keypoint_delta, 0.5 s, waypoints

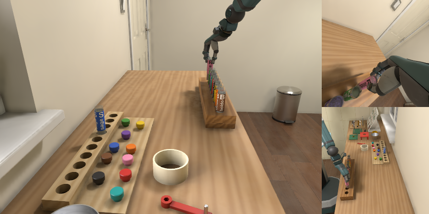R 229 237 1119, 0 100 0, -46 0 89, 19, tips 15 29 124, 24 64 125, 6 63 125. Base. Camera 394, -1 39 92, 100 1 0

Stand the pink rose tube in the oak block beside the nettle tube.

R505502502496500513510500487t501518495i499492498m499490496 B500500500
